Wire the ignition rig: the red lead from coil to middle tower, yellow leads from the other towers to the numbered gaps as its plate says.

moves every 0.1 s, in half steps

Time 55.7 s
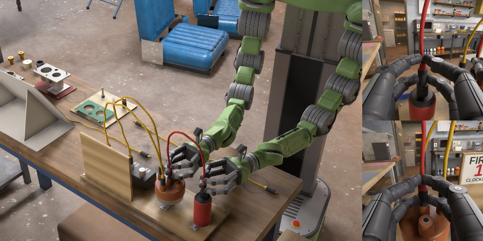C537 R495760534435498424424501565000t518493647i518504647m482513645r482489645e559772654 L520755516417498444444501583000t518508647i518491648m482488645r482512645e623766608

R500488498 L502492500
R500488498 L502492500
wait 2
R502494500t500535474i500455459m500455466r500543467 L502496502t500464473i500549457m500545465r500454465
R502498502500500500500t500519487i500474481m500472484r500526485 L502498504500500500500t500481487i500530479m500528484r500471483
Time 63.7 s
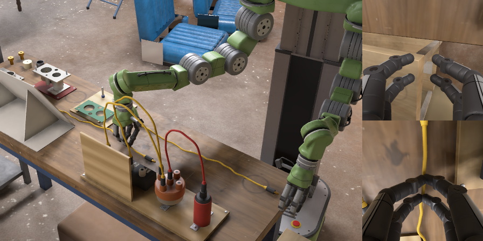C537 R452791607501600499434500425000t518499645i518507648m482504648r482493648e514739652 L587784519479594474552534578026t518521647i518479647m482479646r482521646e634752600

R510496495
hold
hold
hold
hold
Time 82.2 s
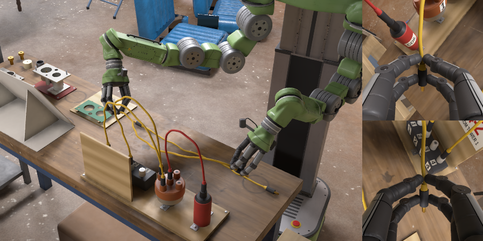C537 R445759610511574433415471455000t518494647i518510648m482514646r482490645e509734674 L545759538442574468492534594000t518507647i518491647m482488645r482512645e626749610

R505482488488506497500 L490482499497494510500
R504490496
hold
L504500500498500502500
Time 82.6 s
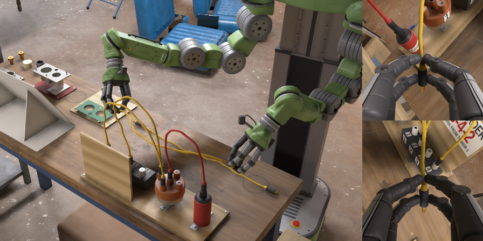C537 R445757609510570429414470459000t518494647i518510648m482514646r482490645e510735674 L544757538440572465488535593000t518507647i518491647m482488645r482512645e626749611

hold
hold
L502498502
hold
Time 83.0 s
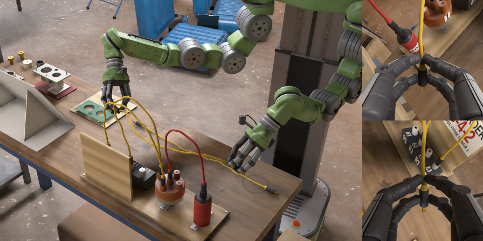C537 R445757609510570429414470459000t518494647i518511648m482514646r482490645e510735674 L544757538439571465488536593000t518507647i518491647m482488645r482512645e626750611

hold
B500502497
R504496500 B499507486
B497515469
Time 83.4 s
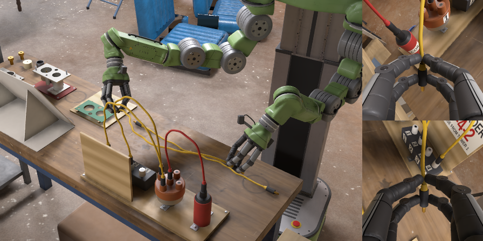C537 R445757611509570429413471460000t518494647i518511648m482514646r482490645e511735676 L542757539439571466489536593000t518507647i518491647m482488645r482512645e626750611

R506496500500500500500 B495523452
R508494503 B494529441
B494532435
B495533434
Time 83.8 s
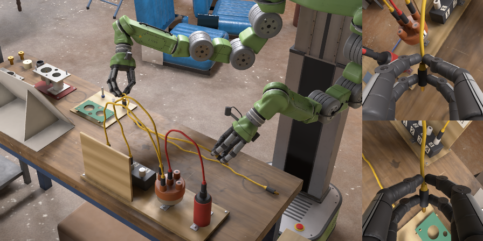C537 R446756639497570429408471475000t518495647i518511648m482514646r482490645e522735691 L530756551434571476505536593000t518507647i518491647m482488645r482512645e625750608

B495531438
B496526447
Rt500539469 L500500500 B496519459
B498511476
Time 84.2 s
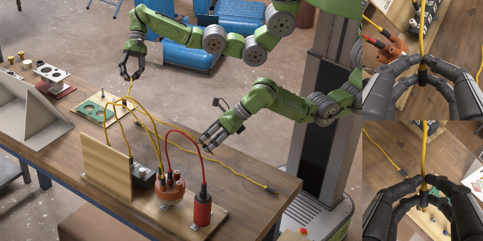C537 R451756662486570430405471489000t518495647i518511648m482514646r482490645e534735704 L521757563431571487519536592000t518507647i518491647m482488645r482512645e622750605

hold
hold
hold
hold
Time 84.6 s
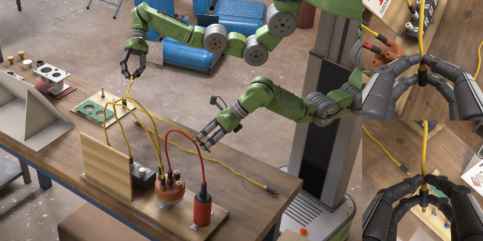C537 R452757667485570430405471492000t518495647i518511648m482514646r482490645e536735705 L519757566431571488521536591000t518507647i518490648m482488645r482512645e622750605

hold
hold
hold
hold
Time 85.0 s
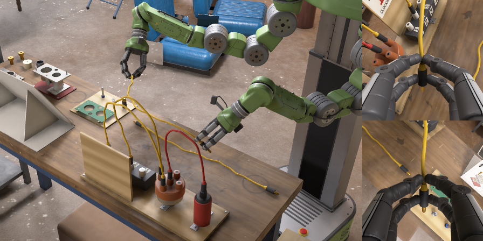C537 R452756667484570430405471492000t518495647i518511648m482514646r482490645e536735705 L519757565430571488521536591000t518507647i518490648m482488645r482512645e622750605

Li500553451
hold
hold
hold
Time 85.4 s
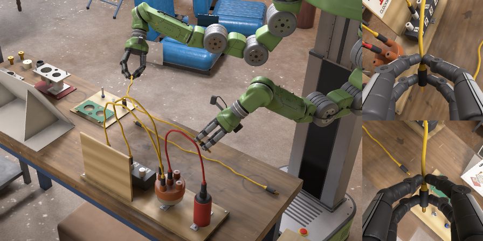C537 R452757667484570430405471492000t518495647i518511648m482514646r482490645e536735705 L519757566430571488521536591000t518507647i518490648m482488645r482512645e622750605

hold
R501492490492504499500 L502486496501494508500
R496488474482510501500 L503476492503488518500
R490486441470516502500 L503474480504480530500
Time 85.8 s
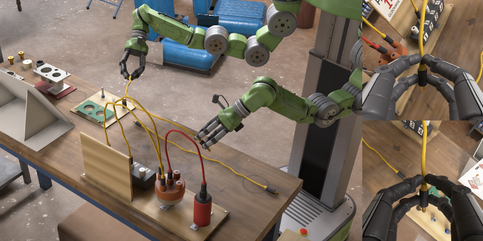C537 R451755662481563425405470499000t518495647i518511648m482514646r482490645e537737705 L519753564425565485512536593000t518507647i518490648m482488645r482512645e624751605

R487486409458522501500 L504476470503470542500
R486492387450526500500 L503480462504464548500
R487494377448528500500 L503486458506464553500
R488496371448528500500 L505490456504464552500
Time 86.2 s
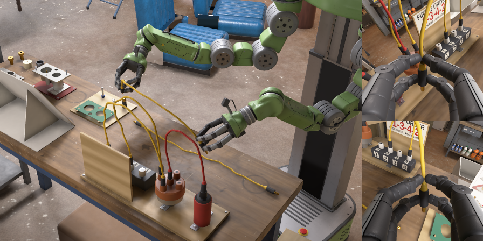C537 R447753637466534413407476527000t518495647i518511648m482514646r482490645e542748698 L519749555414537466476530592000t518506647i518490648m482488645r482512645e631762609

R490498371448528502500 L505494456504464550500
R500500370448528502500 L501496460504464550500
R512500371452526502500 L499500464504466548500
R528504372456524501500 L498502472503470544500
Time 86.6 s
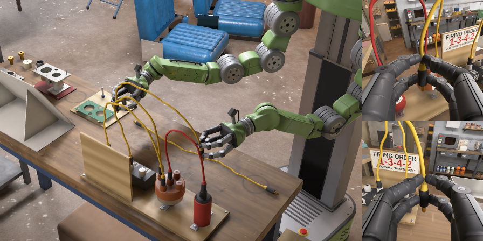C537 R446752609449502414414490551000t518495647i518511648m482514646r482490645e550760687 L519748546417508445446512583000t518506647i518490648m482488645r482512645e635770612

R543512377460522501500 L496502478501474538500
R564524391476514502500 L491504481500484524500
R571534405 L485506481
R541530409 L467506465t500462470
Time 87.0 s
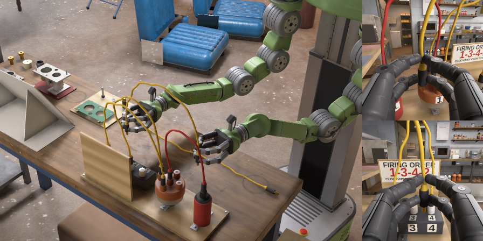C537 R458758586442491419419497559000t518495647i518511648m482514646r482490645e560768678 L515749541422497437437503577000t518506646i518490648m482488645r482512645e632773612

R501522410498500500500 L448504450
R476514424 L444504450
R470508444 L453502460
R478498466 L470498476
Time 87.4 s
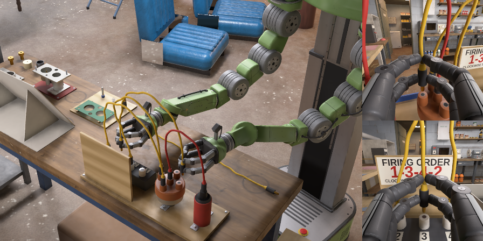C537 R453761571442490419419498559000t518495647i518511648m482514646r482490645e553766668 L504750531423497437437504577000t518506646i518490648m482488645r482512645e621768606

R489494483 L485496487
R498494494 L496496494
hold
R502498500 L502498500
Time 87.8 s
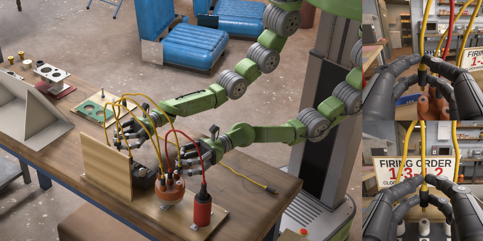C537 R452761570442490419419498559000t518495647i518511648m482514646r482490645e551765666 L502750529423497437437504577000t518506646i518490648m482488645r482512645e619766604

hold
hold
hold
hold
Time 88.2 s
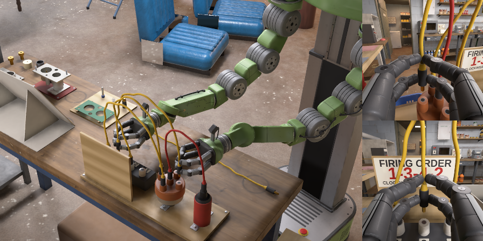C537 R451761570442490419419498559000t518495647i518511648m482514646r482490645e551765666 L502750529423497437437504577000t518506646i518490648m482488645r482512645e619766604

R502496502 L504498502
R502496502 L502498502
hold
hold
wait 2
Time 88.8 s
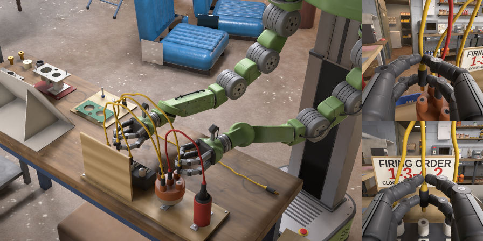C537 R451761570442490419419498559000t518495647i518511648m482514646r482490645e551765666 L502750530423497437437504577000t518506646i518490648m482488645r482512645e619766604

R506506502502500500500 L504508500
R508514505 L506518500
R506518502502500500500 L506522500
R504518502 L504520500
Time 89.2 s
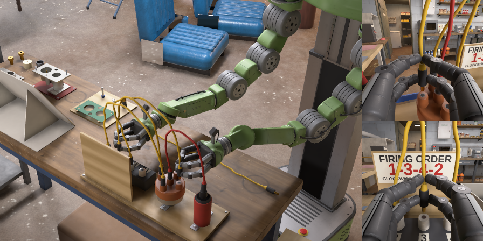C537 R452763570442491419419497559000t518495647i518511648m482514646r482490645e551766666 L503752530423497437437504577000t518506646i518490648m482488645r482512645e619768604

R504516500 L502516500
R502514500 L502514500
R500510496 L498512498
R498508494 L496508494
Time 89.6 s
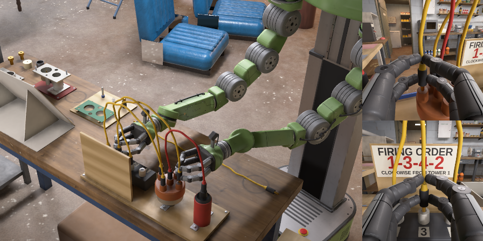C537 R452767570442491419419497559000t518495646i518511649m482514646r482490645e551767666 L502757529423497437437504577000t518506646i518490648m482488645r482512645e619769604

R498512498502500500500 L498512496
R502518502502500498500 L502518500502500498500
R502518502 L502518498
R500516500502500498500 L500516498
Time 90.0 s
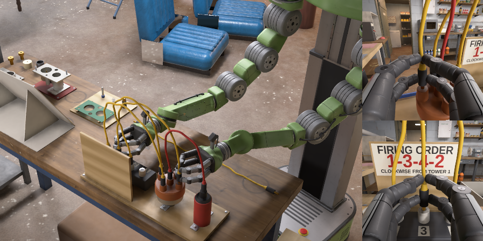C537 R452768570442491419419497559000t518495646i518511649m482514646r482490645e550767665 L502757529422497437437503577000t518506646i518490648m482488645r482512645e619769604

hold
hold
R500524500 L500524498
R500534500502500496500 L498534498502500496500
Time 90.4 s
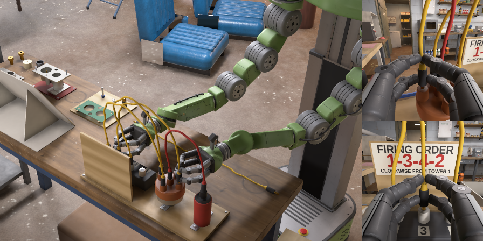C537 R451768570442491419419496558000t518495646i518511649m482514646r482490645e550767665 L502758529422497437437503577000t518506646i518490648m482488645r482512645e618769604

R498540500504500496500 L496540496504500496500
R496554498506500496500 L496556494504500494500
R494568498506500494500 L495570492505500492500r500452460
R494578498509500493500 L493578489507500490500
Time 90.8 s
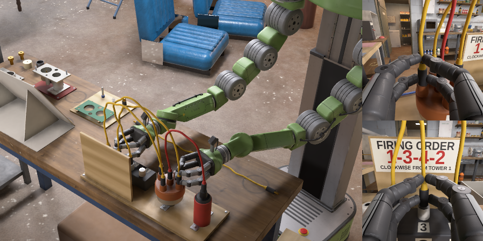C537 R451771570442492419419496558000t518495646i518511649m482514646r482490645e548766664 L502760529422496437437503578000t518506646i518490648m482488645r482512645e617769603

R492574495 L491576489
R494568496 L493572489
R498542500503502492500 L496546494503500492500
R502516502500500496500 L500520498500498496500
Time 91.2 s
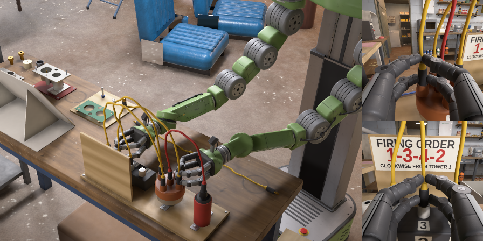C537 R451771570442492419419496558000t518495646i518511649m482514646r482490645e548766664 L502760529422496438437503578000t518506646i518490648m482488645r482512645e617769603

R502512502500500498500 L502514500
R502512502
hold
hold
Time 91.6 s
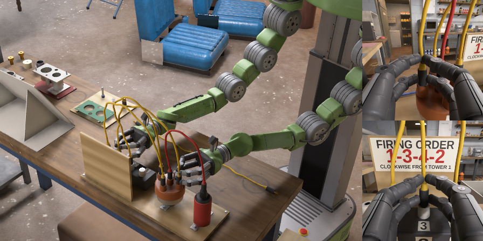C537 R451771570442491419419496558000t518495646i518511649m482514646r482490645e550768665 L502760529423497437437503577000t518506646i518490648m482488645r482512645e619770604

R502500502 L500502498
R502490502 L502490498
R502488502 L502488500
hold
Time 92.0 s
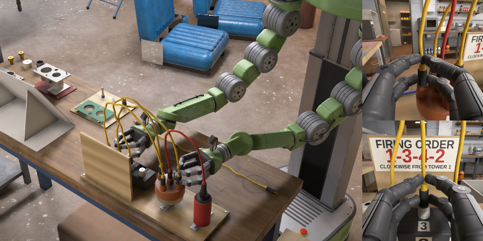C537 R451771570442493419419497558000t518495646i518511649m482514646r482490645e550768666 L502760529423499437437504577000t518506646i518490648m482488645r482512645e619770604

hold
R504492502t500538470i500446450m500450459r500548460 L504494500t500463471i500552451m500548460
R504496502t500528480i500456466m500459472r500538473 L504498500500502500500t500473481i500543467m500539473r500461474
R504498502t500505494i500482489m500483492r500514493 L504498502t500495495i500516490m500515493r500485493
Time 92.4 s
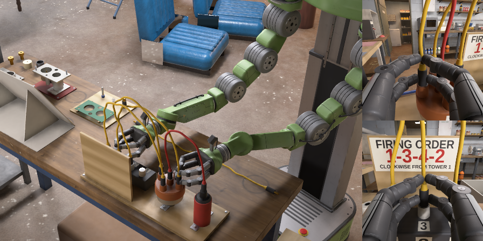C537 R451771570442492419419497558000t518495646i518511648m482514646r482489645e551768666 L502760529422499437437504578000t518506646i518490648m482488645r482512645e619770604

R506498504t500488500i500505498m500503500r500494501 L506498502t500512500i500493498m500495500r500504500
R508498505t500486500i500509498m500506500r500491501 L508498505t500514501i500489499m500492501r500507501
R511498509t500491502i500505499m500501501r500497501 L512498507t500509502i500493500m500497501r500502501
R518496521t500494501i500507500m500504501r500494501 L521496516t500506501i500492501m500494501r500506501
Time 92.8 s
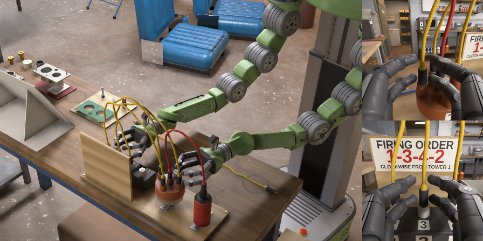C537 R452771570442492419419497558018t518482646i518516646m482518646r482483646e551769666 L503760530422499437437504578019t518518646i518483646m482482646r482518646e620770605

R525492536502498500500t500497500 L534492527m500496500r500504500
R536488555508496501500m500503500 L555488538500502494500i500497500m500497500r500503500
R543480571514490503500 L573486546501506486500i500499500
R540480577526482504500 L583486542502514476500
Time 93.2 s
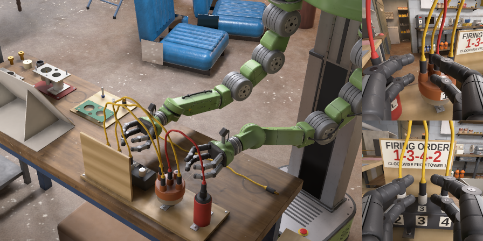C537 R459768581445497417417493555025t518479646i518520646m482520647r482479647e559772675 L514758537421503439439506579026t518521647i518479646m482479647r482521647e631773610

R532482579536476505500 L583490536503522466500
R526484580544470505500e498490522 L584494534501526458500e559476512
R518488582554464506500 L586498531502532450500
R512490583560460509500 L588500527502536444500
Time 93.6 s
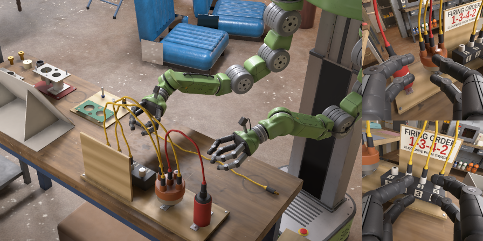C537 R465766596460518410410478536025t518479646i518520646m482521647r482479647e558768684 L530757545416524452455519587026t518521647i518479646m482479647r482521647e644769614

R508494581564458509500 L587506523503538440500
R504494577564458509500 L585510518503538438500
R499496570566458507500 L579514512503538438500
R497500564566458507500e455442491 L576518508503538438500e475448460
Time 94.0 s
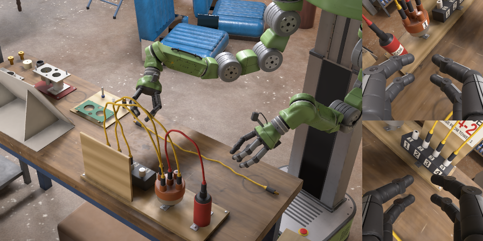C537 R467766613483556419407464495025t518479646i518521646m482521647r482479647e545754685 L548760550424560475492530595026t518521647i518479646m482479647r482521647e645760609

R495504560566458509500e461466487 L572522505503536438500e467452457
R494512554566456507500 L568528503503536438500
R492514550566456505500 L562532503503536438500e465448465
R495522546564458507500 L558538500503534440500
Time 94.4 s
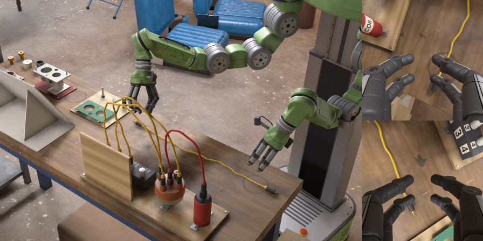C537 R465770628500590456419474447025t518479646i518521646m482521647r482479647e534741679 L564768552458591494534522591026t518521647i518479646m482479647r482521647e639750602

R497532538558462508500 L548546500502532444500
R498538528550468506500 L538550501504528450500
R499538518542474505500 L526546500503522462500
R501538510530480504500 L518544501500516474500
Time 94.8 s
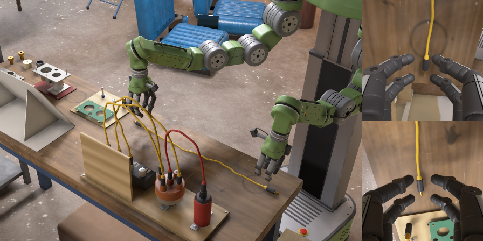C537 R464779636502600492436495424025t518479646i518521646m482521647r482479647e531736671 L573778552492600502558503582026t518521647i518479646m482479647r482521647e633743599

R504530504516488503500 L510534501499508486500
R504518502 L506520502
R504508502 L504508502
L504502502500500500500
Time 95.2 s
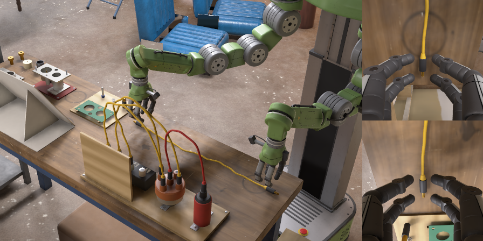C537 R464784637501600499440500420025t518479646i518521646m482521647r482479647e531739669 L575783553498600501561500580026t518521647i518479646m482479647r482521647e632745599

L502500500
hold
hold
R504518498m500498500r500502500 L502520502t500499500i500501500m500501500r500499500
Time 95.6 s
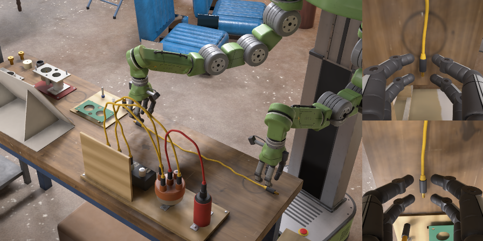C537 R464784637501600499440500420025t518479646i518521646m482521647r482479647e531739669 L575784552499600502561500579026t518521647i518479646m482479647r482521647e632745599

R504538498t500502500i500497500m500495499r500505499 L500540504t500497499i500504499m500504499r500496499e504518504
R502542498t500509497i500487496m500485495r500515495e500514498 L500544504498498500500t500491497i500513496m500513496r500487496e502520504
R502532498t500504501i500497501m500497500r500503500e500500498 L500534502t500496500i500503500m500504500r500496500e500522502
R504522500500500500500t500502501i500498501m500498501r500502501 L502524500500500500500t500498501i500502501m500502501r500498501
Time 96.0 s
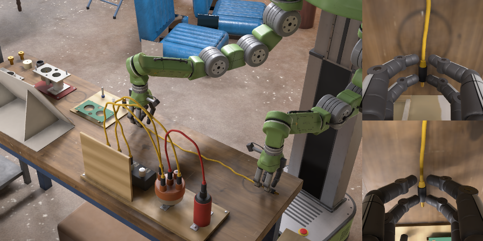C537 R464792636501600499440500420012t518485645i518513645m482511644r482488645e532741669 L574792553499600501560500580012t518515645i518487644m482487645r482513645e632749600

R504514502t500501501i500499502m500500502r500501502 L504514500t500499502i500500502m500500502r500499502
Rt500504501i500496501m500497501r500498501 L504506500t500496501i500503501m500503501r500502501
R504502500t500505500i500495500m500501500 Lt500495500i500504500m500499500
Rt500505500i500495500e494514496 L502502500t500494500i500505500
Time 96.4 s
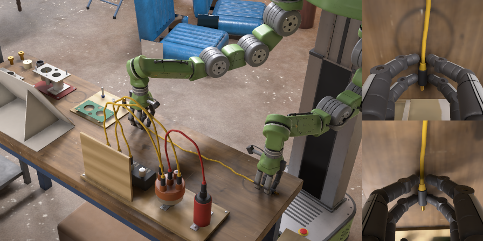C537 R464794636501600499440500420008t518488647i518512647m482514647r482484647e532742669 L574794553499600501560500580008t518512647i518488647m482486647r482516647e633751600

R502502500t500506500i500494500 Lt500494500i500505500
Rt500505500i500495500 Lt500495500i500505500
Rt500506500i500494500 Lt500494499i500506500
Rt500505499i500492499 Lt500493499i500507499
